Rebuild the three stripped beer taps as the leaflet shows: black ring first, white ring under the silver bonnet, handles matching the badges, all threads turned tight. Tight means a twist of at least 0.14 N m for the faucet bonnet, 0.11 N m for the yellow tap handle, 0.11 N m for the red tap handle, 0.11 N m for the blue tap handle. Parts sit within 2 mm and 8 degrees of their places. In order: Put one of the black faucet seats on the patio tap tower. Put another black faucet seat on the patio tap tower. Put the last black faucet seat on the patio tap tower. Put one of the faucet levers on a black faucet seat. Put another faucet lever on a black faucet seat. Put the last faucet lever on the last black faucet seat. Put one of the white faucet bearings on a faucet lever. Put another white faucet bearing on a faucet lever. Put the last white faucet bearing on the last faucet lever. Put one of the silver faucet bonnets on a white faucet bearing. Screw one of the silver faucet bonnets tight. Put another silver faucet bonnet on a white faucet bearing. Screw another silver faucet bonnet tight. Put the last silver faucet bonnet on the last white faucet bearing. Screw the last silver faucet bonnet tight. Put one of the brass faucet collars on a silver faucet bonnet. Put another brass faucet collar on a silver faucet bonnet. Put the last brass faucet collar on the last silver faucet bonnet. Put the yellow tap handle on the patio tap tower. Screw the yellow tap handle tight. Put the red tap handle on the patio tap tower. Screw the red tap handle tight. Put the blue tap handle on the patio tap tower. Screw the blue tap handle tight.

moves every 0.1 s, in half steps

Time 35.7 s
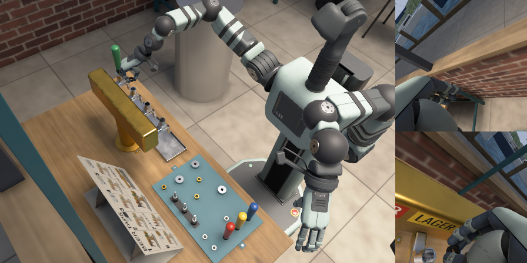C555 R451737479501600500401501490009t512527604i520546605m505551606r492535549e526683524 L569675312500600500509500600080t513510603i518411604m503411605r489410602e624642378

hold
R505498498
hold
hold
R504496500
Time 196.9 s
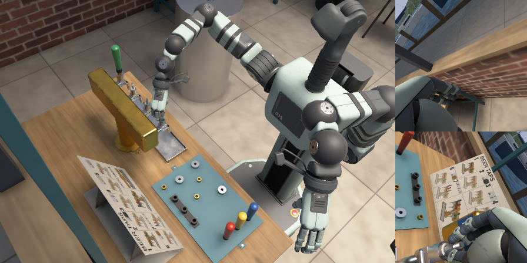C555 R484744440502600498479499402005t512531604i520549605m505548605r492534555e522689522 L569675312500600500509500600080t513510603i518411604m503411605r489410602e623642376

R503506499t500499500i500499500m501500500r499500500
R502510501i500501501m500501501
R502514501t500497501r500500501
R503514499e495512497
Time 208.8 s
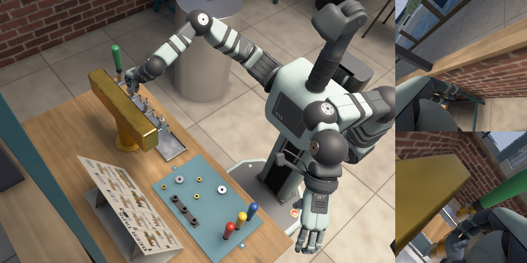C555 R452748479497600506445493583028t512518604i520559605m505559605r492536547e514675491 L569676311500600500509500600080t513510603i518411604m503411605r489410602e623642376

R501496503501596503500
R501496503502574501500
R500498504502562501500
R500498504502552501500t502511498i499496499m500497499
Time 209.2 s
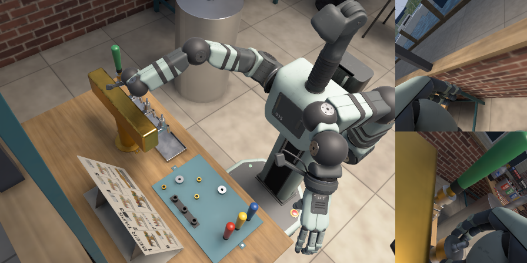C555 R452747479501600508496492600028t512517605i520558605m505558605r492536547e513681461 L569675311500600500509500600080t513510603i518411604m503411605r489410602e624642377

R500496500499532502500t501504500i500499500m500499500
R500496500499510502500t500501500i500501500m500501500e504518473
R503494504500486500500t501500500i500501500m500501500
R504492502500466500500t502500500i500502500m500502500
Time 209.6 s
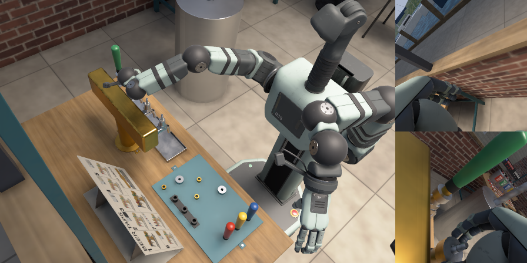C555 R452747479501600508497492600032t512514605i520559605m505559605r492536547e513684455 L569675312500600500509500600080t513510603i518411604m503411605r489410602e624642377

R502490501499448502500i500503500e528416547
R502488501499436502500t500499499i500504500m500504500e540412546
R506490501500418500500t500498499i500504500m500504500
R506496501501398498500t500497499
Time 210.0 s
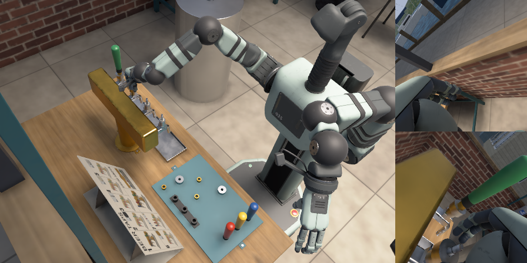C555 R452745479496600507445492583038t512513604i520564605m505563605r492536547e521665468 L569675311500600500509500600080t513510603i518411604m503411605r489410602e624642377

R504498500498388499500t500498500
R504500502498386499500t500500501i500501500m500501500r500499504
R504500502500384500500i500501500m500501500
R502500501500384500500m500501500r500499505
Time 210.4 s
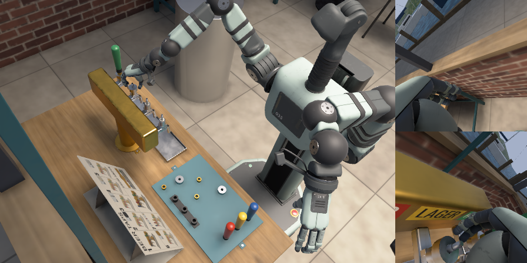C555 R452745479493600500401493511040t512512605i520565605m505565605r492535551e531656495 L569675312500600500509500600080t513510603i518411604m503411605r489410602e624642376

R500498500498386499500t500501500r500499504
R500498500500384500500r500499504e503534571
R500500500499384502500e478528514
R501502498499384502500t500501500m500499500e449540486
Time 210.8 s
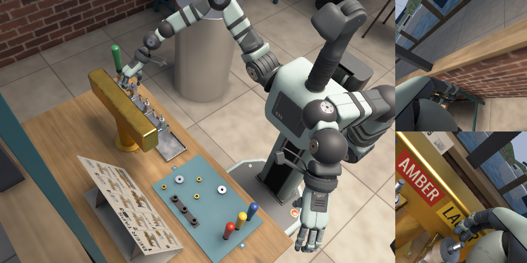C555 R452745478494600492427491432040t512513605i520565605m505565605r492534555e533662511 L569675312500600500509500600080t513510603i518411604m503411605r489410602e623642376

R501506498500392500500t500505500i500496500m500496500
R502510501500406500500t500508500i500493500m500492500
R505506504500438500500t500501500i500490500m500490500
Ri500495500m500495500
